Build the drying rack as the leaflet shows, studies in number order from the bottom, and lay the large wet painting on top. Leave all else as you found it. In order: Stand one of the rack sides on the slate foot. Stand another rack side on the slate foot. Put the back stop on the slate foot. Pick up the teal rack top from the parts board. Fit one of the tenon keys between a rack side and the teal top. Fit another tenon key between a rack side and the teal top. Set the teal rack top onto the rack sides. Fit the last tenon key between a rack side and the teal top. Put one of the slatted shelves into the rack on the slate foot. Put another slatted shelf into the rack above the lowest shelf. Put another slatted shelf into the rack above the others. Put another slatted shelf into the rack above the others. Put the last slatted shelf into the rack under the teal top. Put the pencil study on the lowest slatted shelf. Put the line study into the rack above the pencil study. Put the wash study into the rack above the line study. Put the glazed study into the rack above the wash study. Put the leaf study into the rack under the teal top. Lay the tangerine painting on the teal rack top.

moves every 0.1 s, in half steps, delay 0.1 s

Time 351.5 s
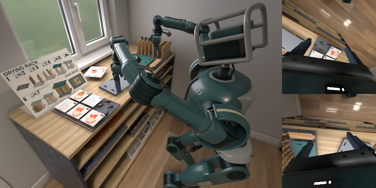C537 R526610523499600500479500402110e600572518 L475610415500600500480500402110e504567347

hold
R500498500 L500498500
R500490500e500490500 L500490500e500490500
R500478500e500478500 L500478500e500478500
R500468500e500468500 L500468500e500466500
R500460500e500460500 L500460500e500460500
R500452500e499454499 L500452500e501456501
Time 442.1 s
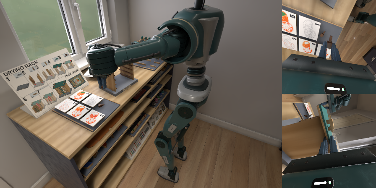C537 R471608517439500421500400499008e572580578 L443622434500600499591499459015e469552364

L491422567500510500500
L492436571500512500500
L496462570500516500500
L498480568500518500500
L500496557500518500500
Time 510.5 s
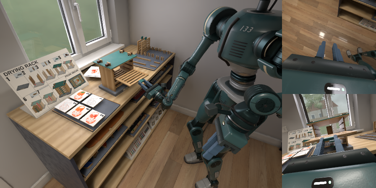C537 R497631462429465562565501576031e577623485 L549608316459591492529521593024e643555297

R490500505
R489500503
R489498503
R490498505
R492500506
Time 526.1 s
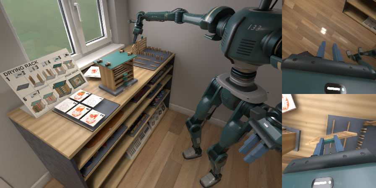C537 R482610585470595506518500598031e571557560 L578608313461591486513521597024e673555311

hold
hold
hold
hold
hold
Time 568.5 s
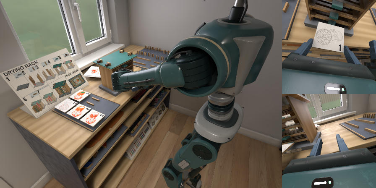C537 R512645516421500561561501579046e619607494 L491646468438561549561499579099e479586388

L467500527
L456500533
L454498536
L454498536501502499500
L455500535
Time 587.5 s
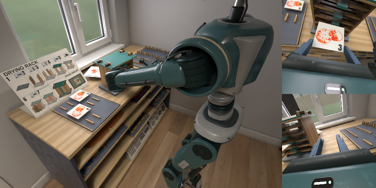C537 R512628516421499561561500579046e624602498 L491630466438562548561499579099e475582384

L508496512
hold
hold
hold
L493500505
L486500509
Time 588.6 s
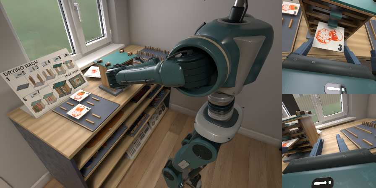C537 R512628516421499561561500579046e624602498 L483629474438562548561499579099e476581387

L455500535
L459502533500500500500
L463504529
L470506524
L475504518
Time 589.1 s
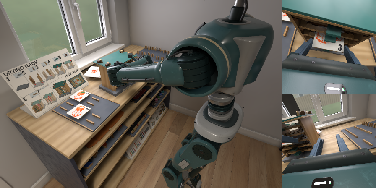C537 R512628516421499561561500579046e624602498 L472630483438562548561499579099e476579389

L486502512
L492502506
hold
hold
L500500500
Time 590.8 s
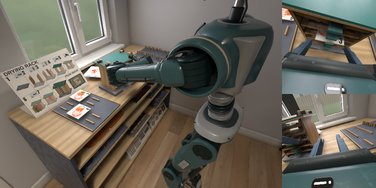C537 R511628515421499561561500579046e623602498 L474630481438562548561499579106e476578389

R442498445e442528480 L480510430500496500500
R427500428e424534471 L454514423500496500500
R418500420e415536460 L435516417500496500500
R417502419e414534452 L426518414500496500500
R423500424e418528450 L424518417500494500500
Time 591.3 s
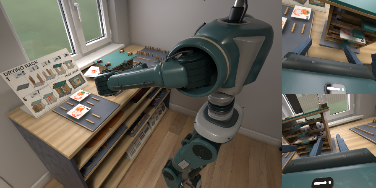C537 R493628497421499561561500579046e607611491 L464633459437562547559499581106e468578372

R429500430e425520451 L421520417500494500500
R445500445e441512460 L418522420500494500500
R460498458e457506469 L417522422500494500500
R473500473 L413522424500494500500
R484500485 L413522426500494500500
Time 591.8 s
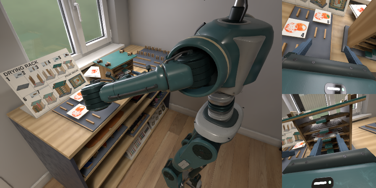C537 R478628482421499562562500579046e589615479 L443638437434562543555499584106e464575348

R493502493 L414520428499494501500
L419518432499494501500
L428516440500494500500
L437514448
L451512458500498500500
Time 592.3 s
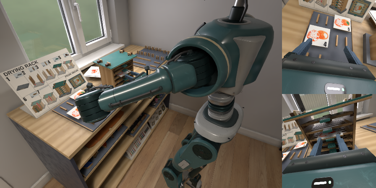C537 R476629480421499561561500579046e587616478 L422643419432562540550499587106e465572333

L462508468500498500500
L475504480500498500500
L484502488
L494502495
hold
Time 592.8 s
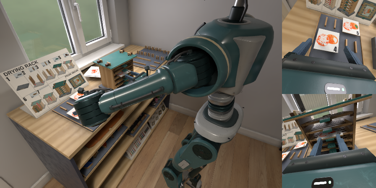C537 R476629480421499561561501579046e587616478 L414645413432562539549499587106e466572329

hold
hold
R497498503 L499508501
R493498505 L497516503
R486498509 L494526503
R482498514 L492534503
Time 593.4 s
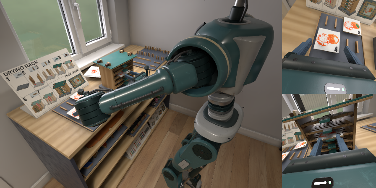C537 R475628481421499561561501579046e586616478 L413647413431562539549499587106e466573330

R478498518 L494538503
R477498520 L496534502
R474500520 L499526501
R474500520e478488504 L499516501
R477500520 Le499500504
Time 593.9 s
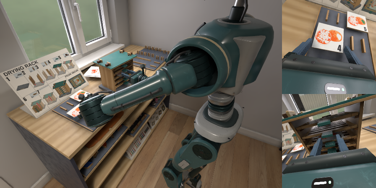C537 R469628486421499561561501579046e582614477 L412656414432562539549499587106e467578334

R481500515
R485500511
R490500508
hold
hold
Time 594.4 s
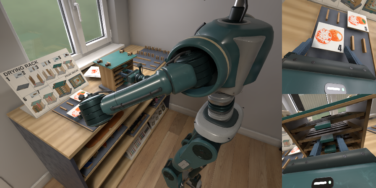C537 R465628489421499561561501579046e578612477 L412656414432562539549499587106e467578334

hold
L500500500500500500482
hold
hold
hold
R504500496 L500498500
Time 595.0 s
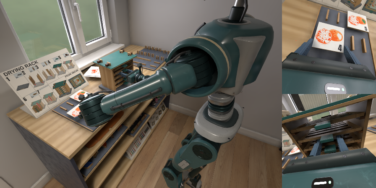C537 R465628489421499561561501579046e578612477 L412656414432562539549500587099e467578334

R512500489 L500490500
R526500480 L507480501
R540500471 L520470505
R545498468e533512505 L537460512501500501500
R548498471e533510508 L558456520501502501500
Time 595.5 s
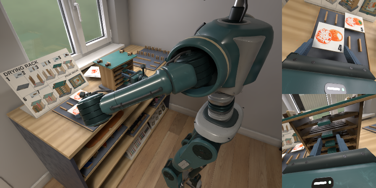C537 R471628484421500561561501579046e583614477 L415651414431562539549499587099e466576333

R549496491e539506514 L581456527
R550494519e547500526 L595458532501502501500
R556488545e557490541 L602460536501504501500
R567486566e572480552 L605462539501504501500
R575482579500500500500e582470555 L603462542501504501500
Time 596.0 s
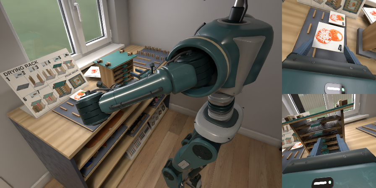C537 R484627486421500561561500579046e595615484 L436641421432561541551499586099e466574332

R579480583e586462554 L603466547500506500500
R576482580e583458546 L599470555500506500500
R570484574e577458537 L596472560500508500500
R560488562e562462530 L594474566499508499500
R546490547 L590474571499508499500
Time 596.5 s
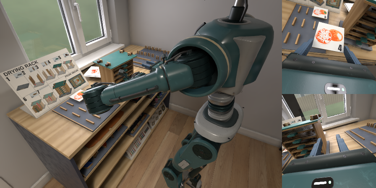C537 R506621509421500561561500579046e617604497 L465631437434560545556499583099e465578347

R531492534 L581474574500506500500e515508603
R520494523 L573472577500506500500e520504600
R511496512 L563472579
L552476574499504499500
L538480562
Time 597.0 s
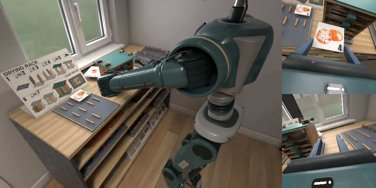C537 R512620516421499561561500579046e625599501 L485624457437561548560499580099e470581373

L529484548
L521488533
L512492522501502499500
L508494512
L502498504500500500500
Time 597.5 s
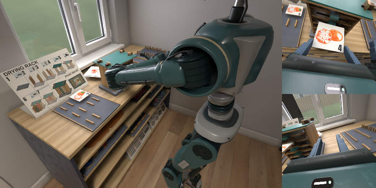C537 R512620516421499561561500579046e625599500 L491621468438562549561499579099e475580386

hold
L500500500
hold
L497500503
L492500506
L482500514
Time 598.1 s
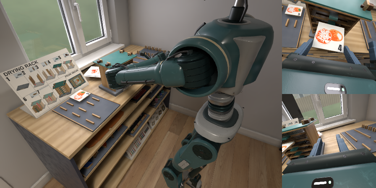C537 R512620516421499561561500579046e625599500 L491621468438562548561499579099e475580386

L470500521
L460498529
L455498535
L452500538
L455502538
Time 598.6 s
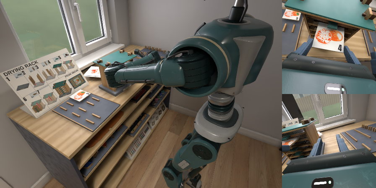C537 R512620516421499561561500579046e625599500 L482620475438562548561499579099e475578387

L458502535500500500500
L462504530
L467504524
L473504521
L481504515
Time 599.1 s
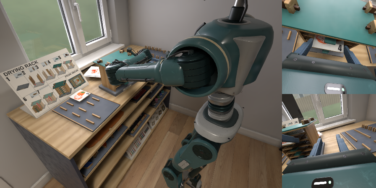C537 R512620516421499561561500579046e625599500 L471622484438562548561499579099e475577389

L488502511
hold
L499500501
hold
hold
L500500500500500500510
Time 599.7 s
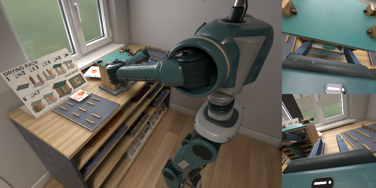C537 R512620516421499561561500579046e625599500 L469622485438562548561499579099e476577390

L500500500500500500507
hold
hold
L504500496
L511500491
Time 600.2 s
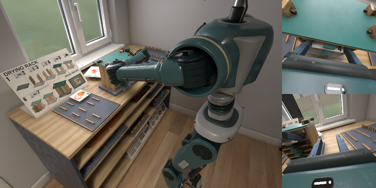C537 R512620516421499561561500579046e625599500 L469622485438562548561499579106e476577390

R499500499 L519498482
R496500496 L528496472
R485500487 L528498460
R470500470 L517502448
R451500453 L491508435500498500500
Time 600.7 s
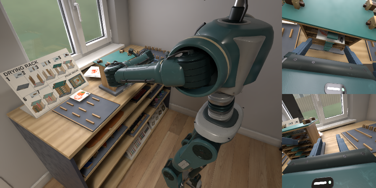C537 R510620514421499561561500579046e624600500 L475621478438562548561499579106e474578387

R432500435e429538477 L465516425501496499500
R421500423e413538467 L444524419501496499500
R417500416e409538458 L430528420501496499500
R421500420e413532453 L423530424501498499500
R424500426e417526452 L417534430501498499500
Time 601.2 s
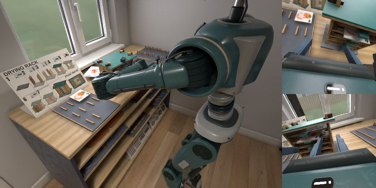C537 R491620495421499561561500579046e605609492 L462627458437562547559497581106e467578367

R436500439e431516457 L412534445501498499500
R450500451e446510464 L405534462
R467500468e465506476 L400532485500496500500
R481500480e478502485 L394532501499492501500
R490500491 L392528512499492501500
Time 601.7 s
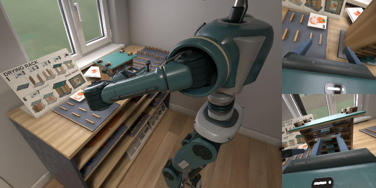C537 R477620481421499562562500579046e588614481 L437636447436562546556497583106e465577351

R496500496 L395526515499492501500
L402524516499492501500
L411522514499494501500
L430516512500494503500
L445514510
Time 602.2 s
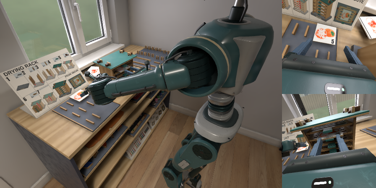C537 R476620480421500561561501579046e586614480 L411643450433562541551499586106e466579360

L462510509499496501500
L476506505
L487502505
hold
hold
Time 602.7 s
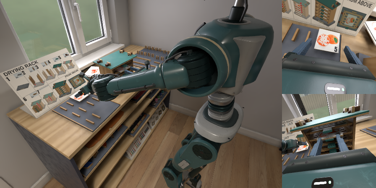C537 R476620480421500561561501579046e586614480 L403645451431561539549500587106e468580367

hold
R497500503 L497508500
R493500505 L496516502
R488498508 L494528503
R484498512 L494534503
R478498518 L494538503
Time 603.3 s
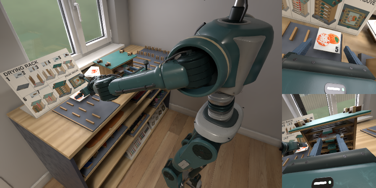C537 R474620482421500561561501579046e586613480 L402649452431561539549500587106e469582369

R474500520 L494534503
R474500520 L499526501
R477500520 L500516500
R478498518e482488502
R479500514e482488502
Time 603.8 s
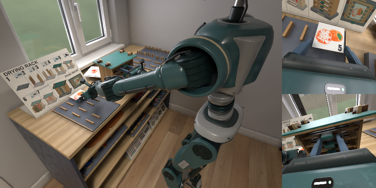C537 R468620487421500562562501579046e581612480 L401656452431561539549500587106e472586374

R485500511500500500500
R490500508
hold
hold
hold
L500500500500500500482
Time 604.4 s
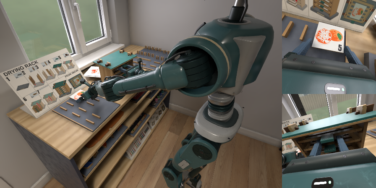C537 R465619489421499562562501579046e578610480 L401656452431561539549500587106e472586374

hold
hold
hold
R506500497 L500496500
R514500491 L500490500
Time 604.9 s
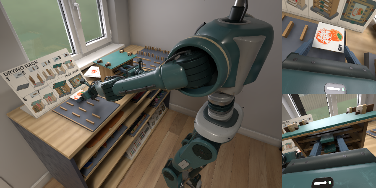C537 R465620489421499562562501579046e578610480 L401656452431561539549500587099e472586374

R526500480 L506480500
R538500470 L518470495
R545494468501498501500e533512508 L536460490503500500500e475474453
R548480474504496501500e536504519 L559454483504498498500
R543460491504490501500e541492535 L581454479506496497500
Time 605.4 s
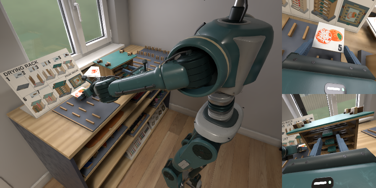C537 R474619483421499561561500579046e584613481 L407649451431561539548499587099e469583368

R534440510506484503500e548476551 L595454478506496497500
R530418530507478507500e553458567 L602456477
R529402540507472507500e560442576 L605456477503500497500
R528394544507468507500e566430576 L607456478503502497500
R528392544506466508500e568424567 L608456479501504499500
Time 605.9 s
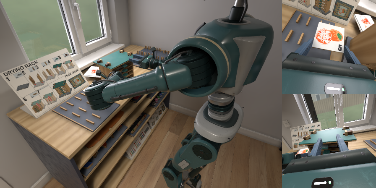C537 R483598488411492544544497590046e598605496 L433636445432561540547494588099e465578353

R536402541503466506500e576420559 L609456481500508500500
R548420536501466501500e589418548 L608456482497508500500
R566448528503464494500 L607456483497508500500
R585478523505462488500 L606458488497510500500
R586500516505464486500 L589464497499508501500
